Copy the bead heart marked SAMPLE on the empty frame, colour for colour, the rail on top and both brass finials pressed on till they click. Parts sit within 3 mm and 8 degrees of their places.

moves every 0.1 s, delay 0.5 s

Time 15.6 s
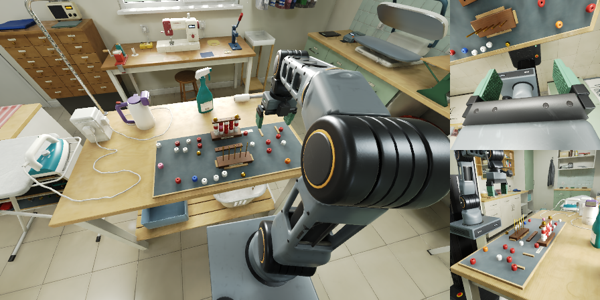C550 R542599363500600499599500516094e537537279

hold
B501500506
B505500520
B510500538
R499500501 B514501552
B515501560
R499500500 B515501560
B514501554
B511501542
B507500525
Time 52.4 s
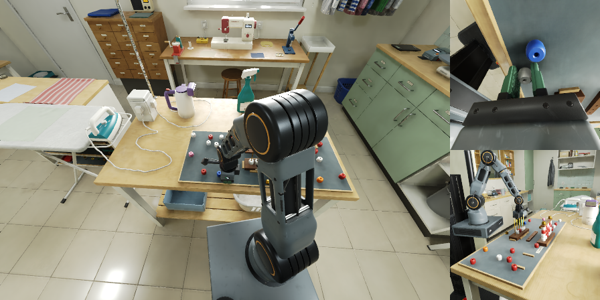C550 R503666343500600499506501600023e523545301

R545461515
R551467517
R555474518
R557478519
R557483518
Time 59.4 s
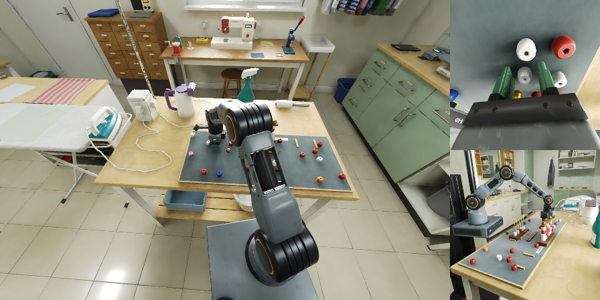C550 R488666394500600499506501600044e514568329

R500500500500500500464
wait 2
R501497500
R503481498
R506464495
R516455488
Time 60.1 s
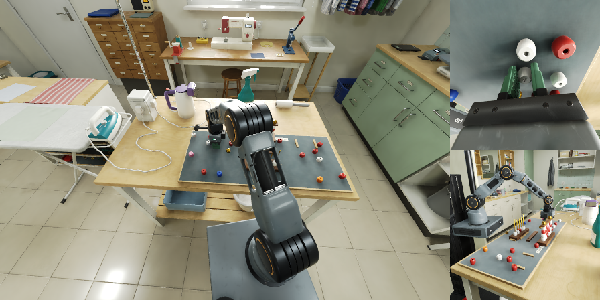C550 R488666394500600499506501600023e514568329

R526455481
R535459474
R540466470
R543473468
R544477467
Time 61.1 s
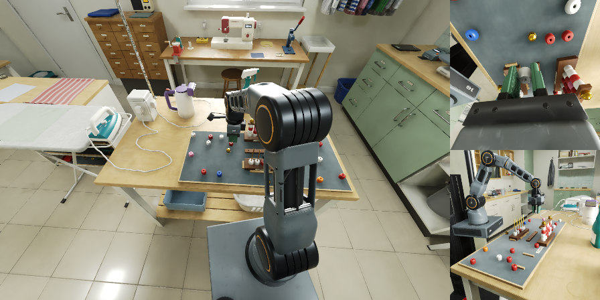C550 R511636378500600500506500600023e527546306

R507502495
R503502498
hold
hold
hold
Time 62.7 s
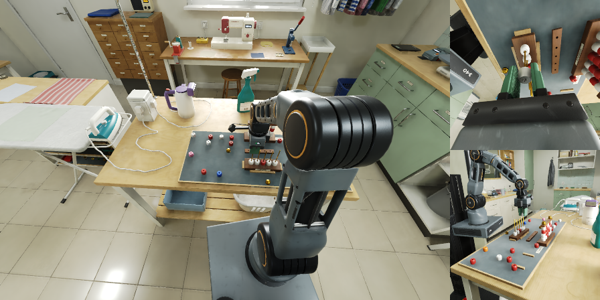C550 R531639364500600499506501600023e535540294

hold
R500499500500500500521
R500499500
hold
hold
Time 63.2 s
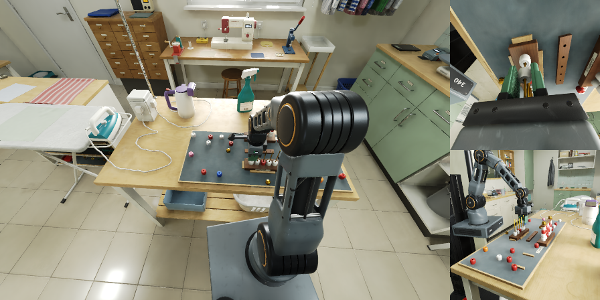C550 R531650363500600499506501600023e535543300

hold
hold
hold
hold
R502490500
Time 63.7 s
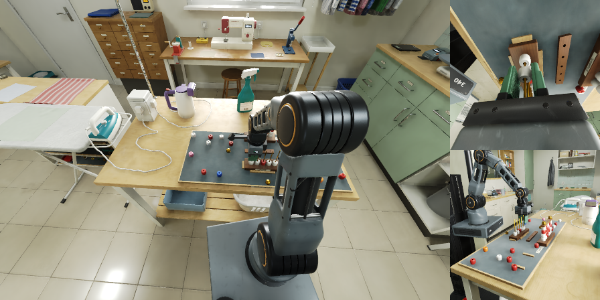C550 R531650363500600499506501600029e535543300

R505473501
R514461503
R528459506
R541466509
R551479511
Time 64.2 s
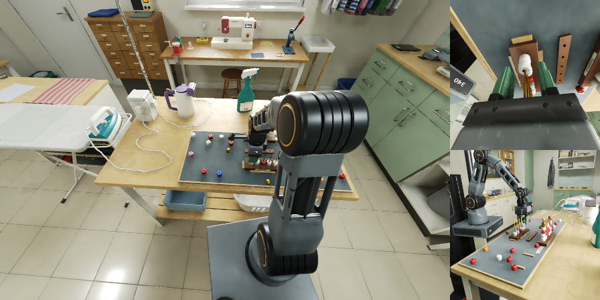C550 R531649363500600499506501600044e535543300

R556493512
R558504512
R557512512
R556519512
R554525512
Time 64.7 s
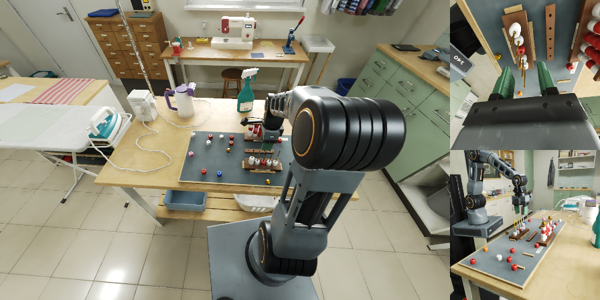C550 R545630367500600500506500600044e538540292

R551531511
R545536509
R538541508
R528539506
R516532503
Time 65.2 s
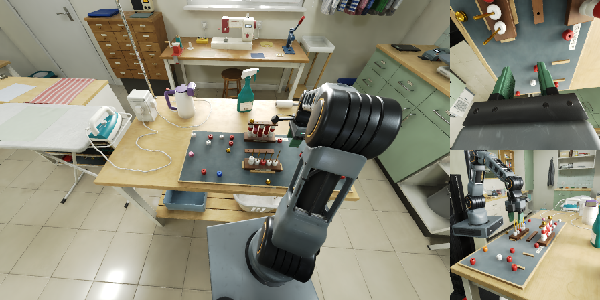C550 R576635374499600499506501600044e548544302

R506522501
R502513501
R501506500
R500502500
R500501500
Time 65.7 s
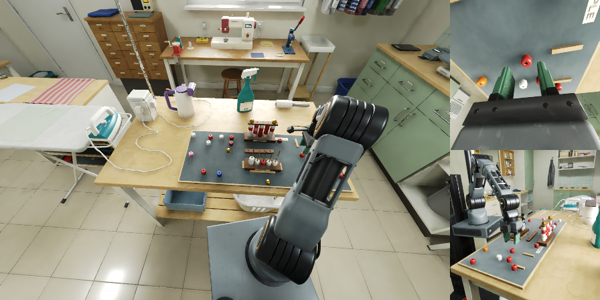C550 R597656378499600499506501600044e563558316

hold
hold
hold
R500509500
R499516500
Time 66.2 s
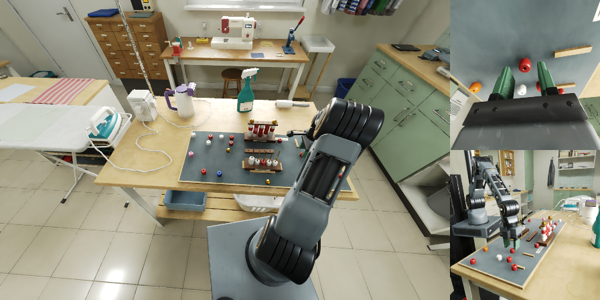C550 R598660378500600499506501600044e564559318

R499516500
R500510500
R500505500
hold
R500500500
hold
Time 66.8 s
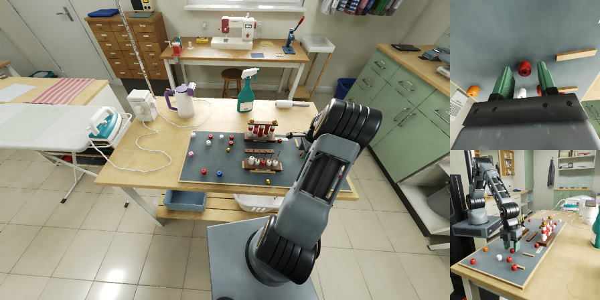C550 R598663378500600499506501600044e565561319

R500500500500500500460
R500500500500500500460
R500500500500500500460
hold
R500500500500500500462
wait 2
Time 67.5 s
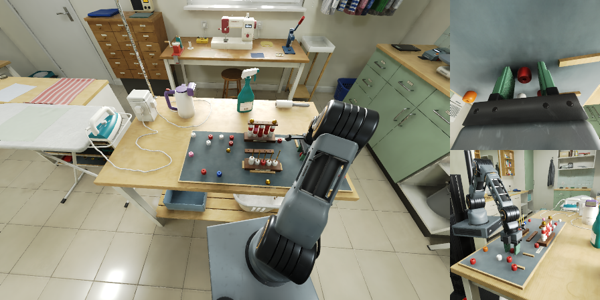C550 R598666378500600499506501600044e565562320

hold
R500497499
R497481499
R493465498
R481456495
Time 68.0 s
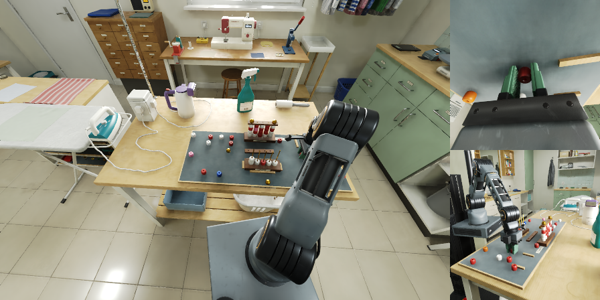C550 R598666378500600499506501600022e565562320

R469455493
R459460490
R453466488
R449471488
R447475488
R446480487
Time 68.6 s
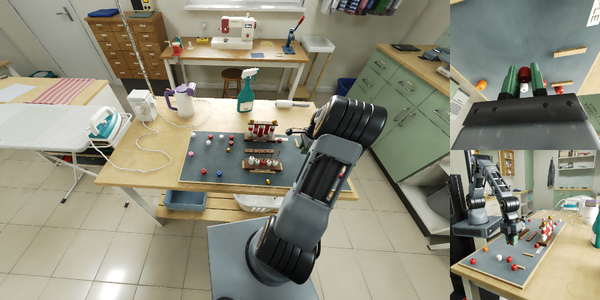C550 R594653377500600500507500600022e560555314

R445485486
R445491486
R449496488
R462503491
R476509494
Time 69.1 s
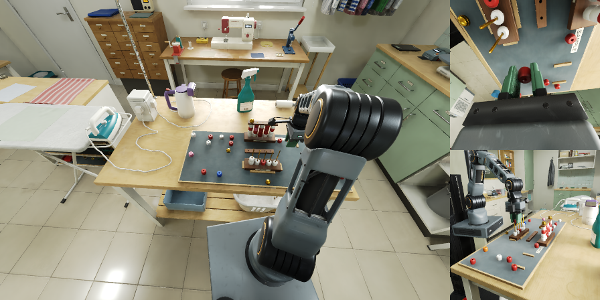C550 R565633370501600500507500600022e543542296

R488509498
R495507500
R499504500
hold
R500501500
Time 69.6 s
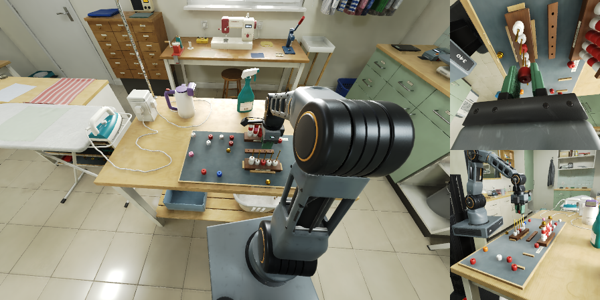C550 R541630364501600499506501600022e538539289

hold
hold
hold
R500503500
R500508500
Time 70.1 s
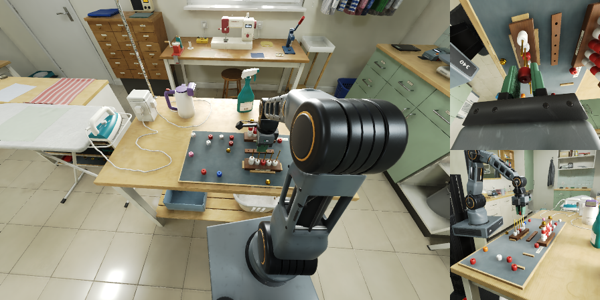C550 R538633363500600499506501600022e537539290

R500510500
R500512499
R500520499
R500528500
R500527501
R500521500
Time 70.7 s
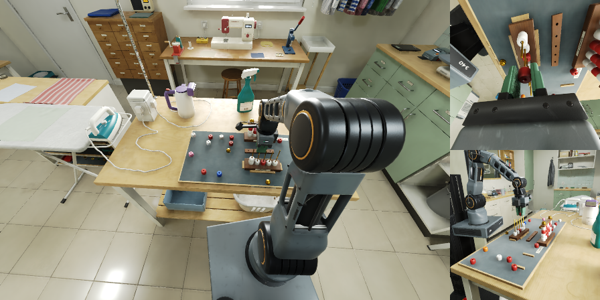C550 R538635363500600499506501600022e537540291

R500511500
hold
hold
hold
R500500500500500500522
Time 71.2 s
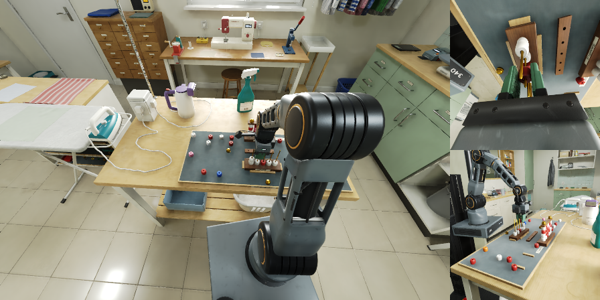C550 R538647363500600499506501600022e537542298

hold
hold
hold
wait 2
R499489499
R495471499
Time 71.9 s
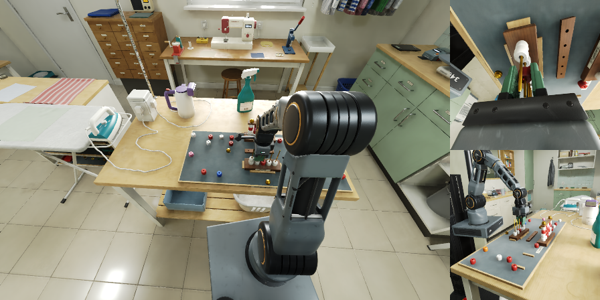C550 R538650363500600499506501600026e537543299

R483460497
R467461495
R453472492
R444488491
R440504491
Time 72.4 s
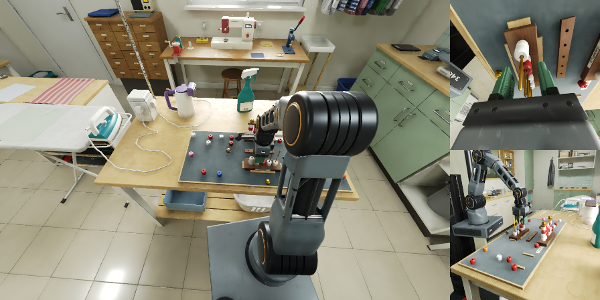C550 R537648363500600499506501600044e537542298

R440515490
R442522490
R444527491
R447533492
R451537492
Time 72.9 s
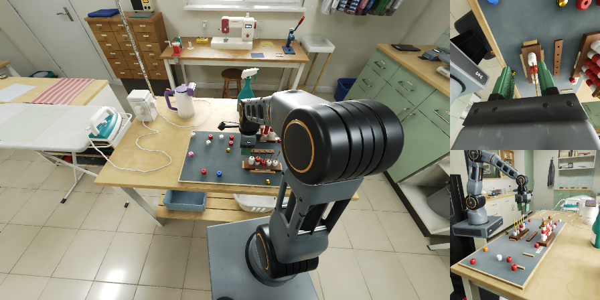C550 R517631360501600500506500600044e533539287

R463536494
R478533496
R490525498
R497515499
R500507500
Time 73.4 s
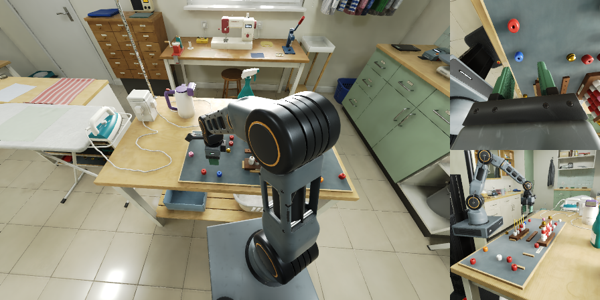C550 R486644354501600499506500600044e521543296

R500503500
hold
hold
hold
R500509500
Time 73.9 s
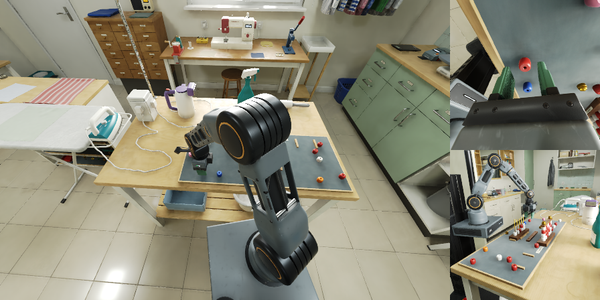C550 R475659352501600499506501600044e512549303

R500516500
R500515501
R501510500
R501505500
hold
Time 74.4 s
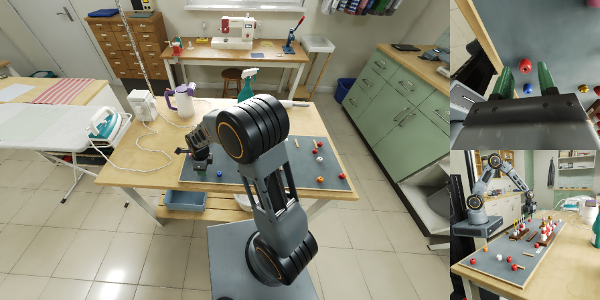C550 R475660352501600500506500600044e511549304

R500500500
hold
R500500500500500500460
R500500500500500500460
R500500500500500500460
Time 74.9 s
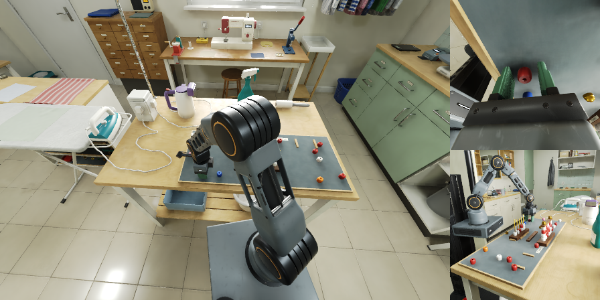C550 R475666352501600499506500600044e509552307

R500500500500500500460
R500500500500500500466
hold
R501497500
R504480500
R509462501
R523455503
R538456505
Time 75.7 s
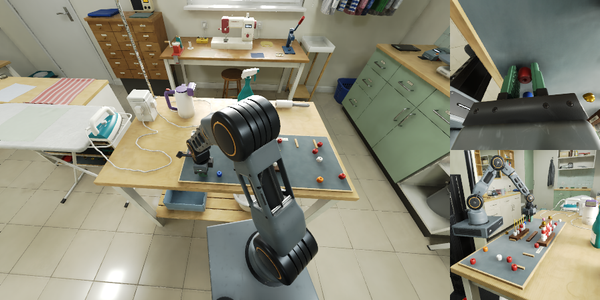C550 R475666352501600499506500600023e509552307

R548461507
R553467507
R556473508
R558477508
R560481509
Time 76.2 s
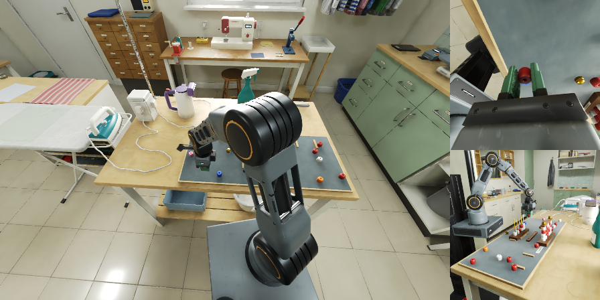C550 R480652353500600500506500600022e517546300

R561485509
R560490509
R557495509
R546503507
R533509504
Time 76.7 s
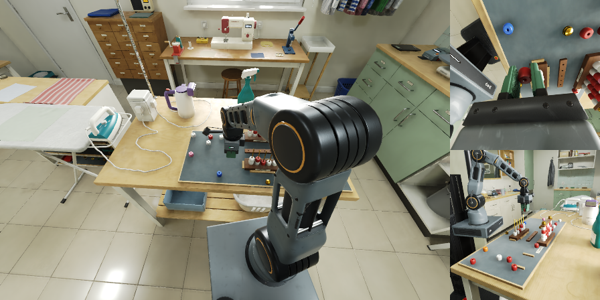C550 R509634357500600499506501600022e531539288

R518509503
R507507502
R502504501
R500502500
hold
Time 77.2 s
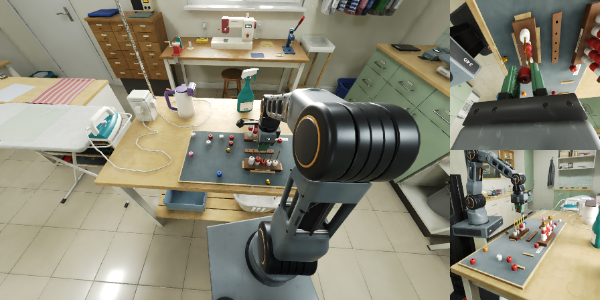C550 R540630362499600499506501600022e537539287

hold
R500505500
R500509500
R500511500
R500512500
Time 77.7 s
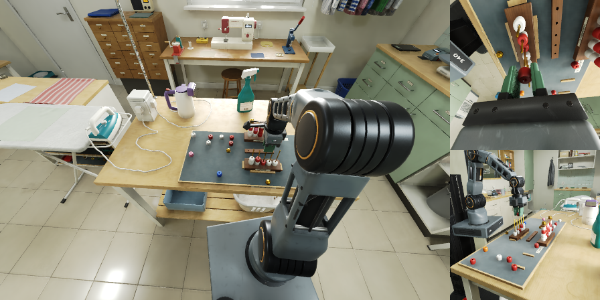C550 R545633363500600499506501600022e538539290

R500520500
R500528500
R500527500
R500521500
R500511500
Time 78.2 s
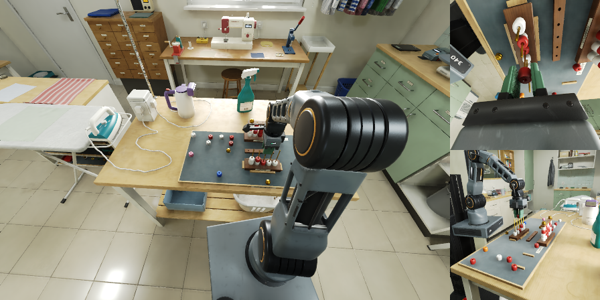C550 R545637363500600499506501600022e539540291

hold
hold
R500499500500500500521
R500500500
hold
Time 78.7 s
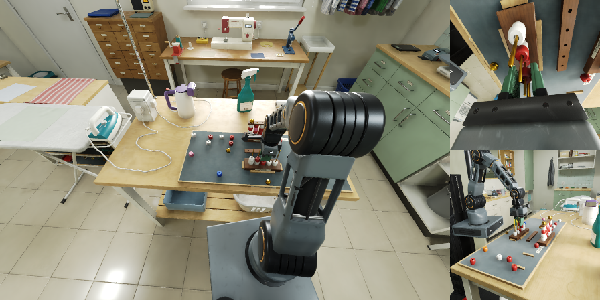C550 R545650363500600499506501600022e539542299

hold
hold
hold
hold
hold
R500497500
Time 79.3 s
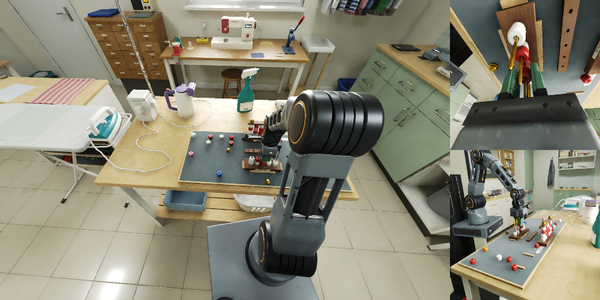C550 R545650363500600499506501600029e539543299

R500481501
R498463502500503500500
R490455509500514500500
R481458517500525500500
R471474527500531500500
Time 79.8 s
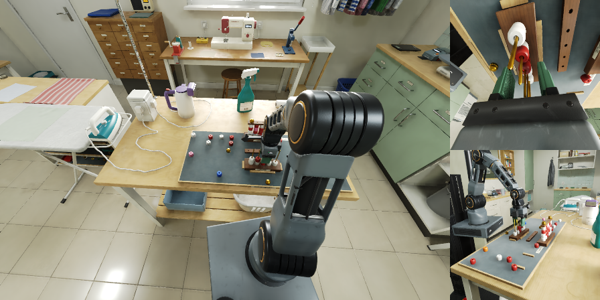C550 R545650363500600499506501600043e539543299

R463492535500533501500
R460510538500533501500
R461522537500533500500
R463530535500534500500
R465536533500534501500
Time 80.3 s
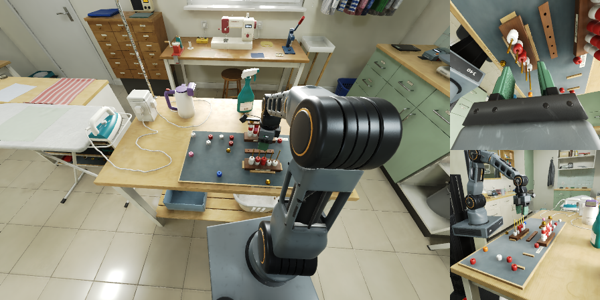C550 R539630368500600500532500595043e537540292

R469540529501532501500
R475541523501528500500
R484536515500518500500
R492529508
R497518503501501501500
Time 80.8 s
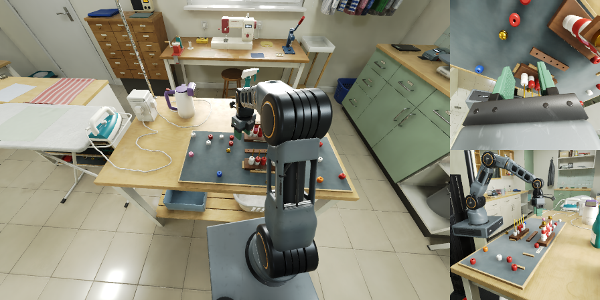C550 R517640388501600499583500556043e531549311

R499510500
hold
R501502500
hold
hold
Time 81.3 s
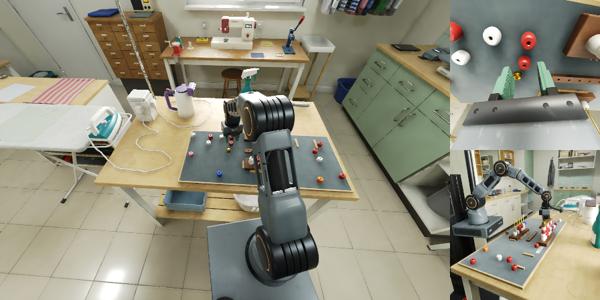C550 R508659397500600499597500525043e524563327

hold
R500508500
R500516500
R499516500
R500510500
R500504500
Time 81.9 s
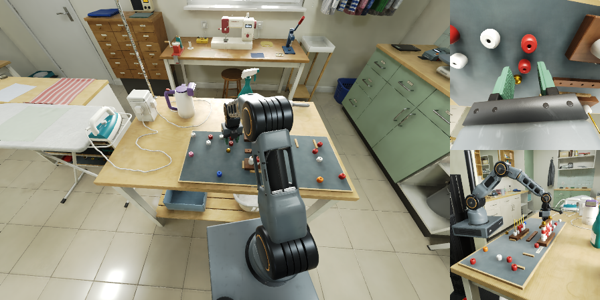C550 R508660397500600499597500525043e524563327

hold
hold
R500500500500500500460
R500500500500500500460
R500500500500500500460
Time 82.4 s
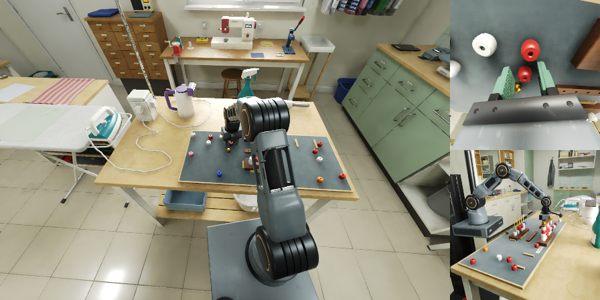C550 R508666397500600499597500525043e523566329

hold
R500500500500500500466
hold
hold
hold
R500497500
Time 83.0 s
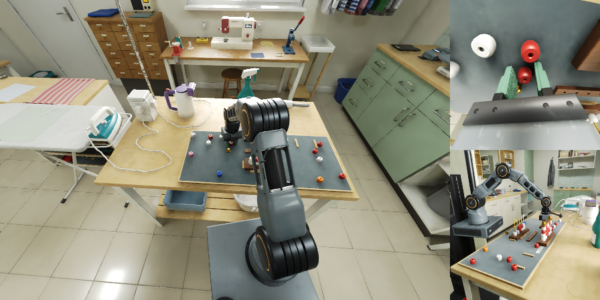C550 R508666397500600499597500525029e523566329

R501480500
R502462498500498500500
R510454492500488500500
R518456485500477500500
R526463479500471500500
R532470475499468499500
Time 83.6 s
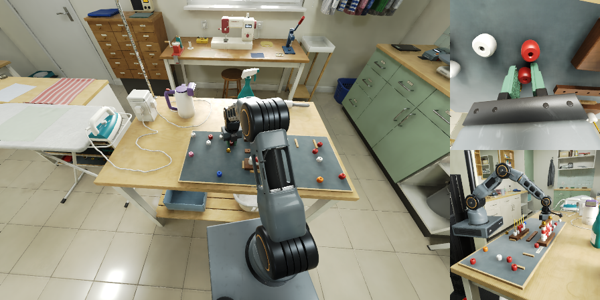C550 R508665396500600499597500525022e523566329

R536477472499466499500
R538482470500466500500
R539486469500466500500
R539489469499466499500
R539492470499467499500
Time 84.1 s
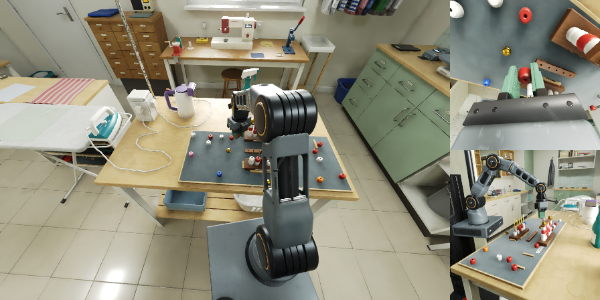C550 R517642389500600500581500558022e529553317

R537495471500470499500
R531499475500481499500
R524502481
R515503488499498500500
R508502494
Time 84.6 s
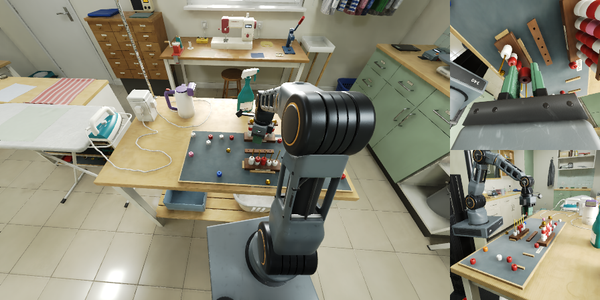C550 R538633373500600500529500596022e537543299

R503502498
R501502500
hold
hold
hold
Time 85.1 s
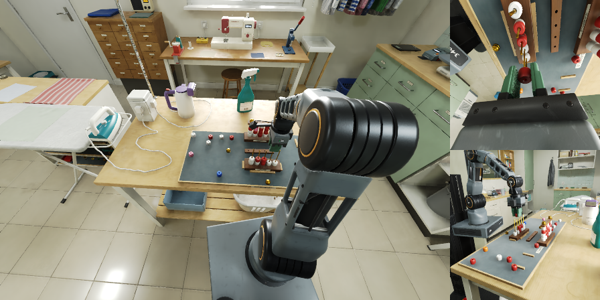C550 R551633362500600499506501600022e540539290

R500503500
R500507500
R500510500
R501513500
R500521500
R500528500
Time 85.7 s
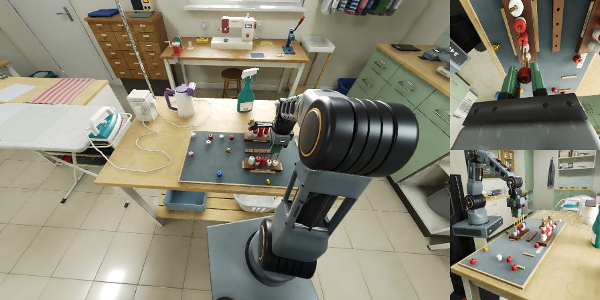C550 R552633362500600499506501600022e540540290

R500527500
R500521500
R500511500
hold
hold
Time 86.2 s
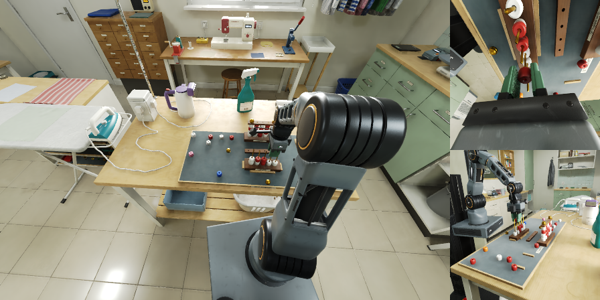C550 R552644362500600499506501600022e541541296

hold
hold
R500500500500500500522
hold
hold
hold
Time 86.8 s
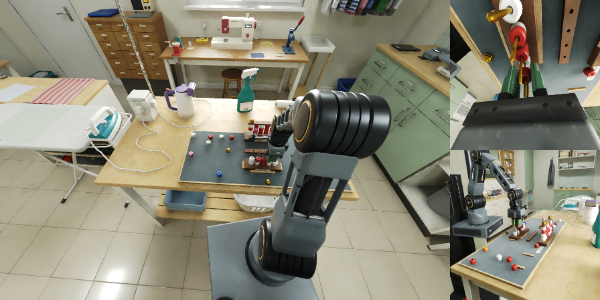C550 R552650362500600499506501600022e542543299

hold
hold
R500489500
R499471501
R491459507
R480457516
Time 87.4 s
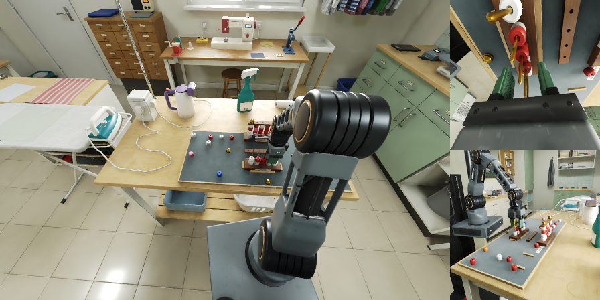C550 R552650362500600499506501600044e542543299

R468467526
R459483533
R455498537
R454509538
R454517538
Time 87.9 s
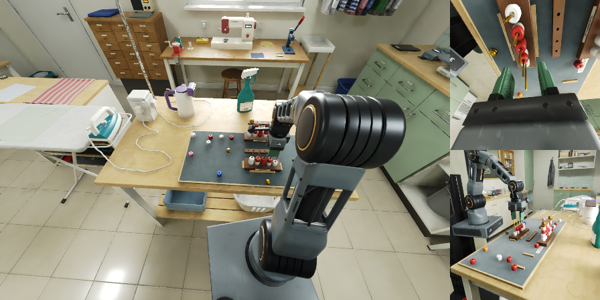C550 R549636365500600499506501600044e540541294

R455523537
R456527536
R458530534
R461533532
R464536530
